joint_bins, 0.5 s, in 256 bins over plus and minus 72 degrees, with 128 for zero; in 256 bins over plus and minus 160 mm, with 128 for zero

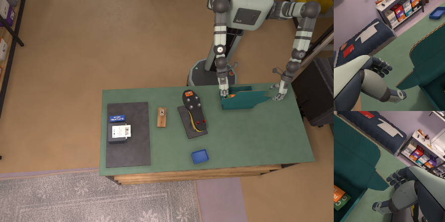R joints 133 1 10 86 -9 -17 5, 606 -79 232, -14 27 -95, 98 18 -10, 54, tips 13 5 105, 17 72 106, 3 72 105, -10 73 102. L joints 141 7 -2 99 -4 -9 16, 586 215 231, -4 -29 -96, -96 -26 12, 54, tips 13 -6 105, 17 -73 106, 3 -73 105, -11 -73 102. Torso joints 815. Base. Camera 1338 -398 1492, -39 -1 -92, -14 99 5

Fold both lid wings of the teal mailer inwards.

116 124 129 103 130 113 131 172 128 128 128 128 128 128 128 128 128 128 128 128 129 128 128 129 128 129 128 171 128 128 128 128 128 128 128 128 128 128 128 128 128 128 128 128
